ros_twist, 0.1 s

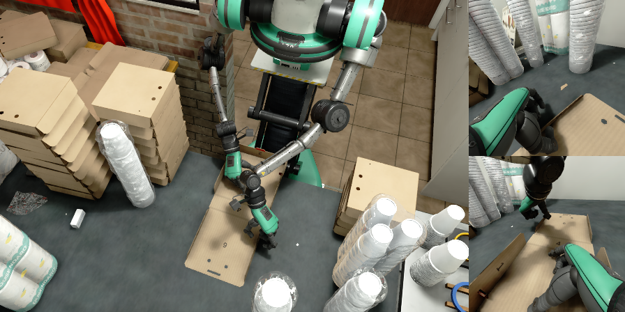R 415 -11 11, -1 62 -79, 100 2 0, 73, tips 17 -14 122, 17 105 124, 6 44 74, -10 40 66, -21 39 60. L 632 86 37, 39 -13 -91, -29 -96 2, 24, tips 16 -20 106, 16 -74 108, 6 -44 74, -10 -40 66, -21 -39 60. Base. Camera 1053 185 1192, -51 -21 -83, -35 94 -2

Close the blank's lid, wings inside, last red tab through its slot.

right_twist: {linear: {x: 0.002, y: -0.002, z: -0.013}, angular: {x: 0.00, y: 0.00, z: 0.00}}
right_gripper: {position: 0.059}
right_thumb: {thumb_x: 0.000, thumb_y: 0.000, thumb_z: 0.000}
right_index: {index_x: 0.000, index_y: 0.000, index_z: 0.000}
right_middle: {middle_x: 0.000, middle_y: 0.000, middle_z: 0.000}
right_ring: {ring_x: 0.000, ring_y: 0.000, ring_z: 0.000}
right_little: {little_x: 0.000, little_y: 0.000, little_z: 0.000}
left_twist: {linear: {x: 0.000, y: 0.000, z: 0.000}, angular: {x: 0.00, y: 0.00, z: 0.00}}
left_gripper: {position: 0.025}
left_thumb: {thumb_x: 0.000, thumb_y: 0.000, thumb_z: 0.000}
left_index: {index_x: 0.000, index_y: 0.000, index_z: 0.000}
left_middle: {middle_x: 0.000, middle_y: 0.000, middle_z: 0.000}
left_ring: {ring_x: 0.000, ring_y: 0.000, ring_z: 0.000}
left_little: {little_x: 0.000, little_y: 0.000, little_z: 0.000}
cmd_vel: {linear: {x: 0.000, y: 0.000}, angular: {z: 0.00}}
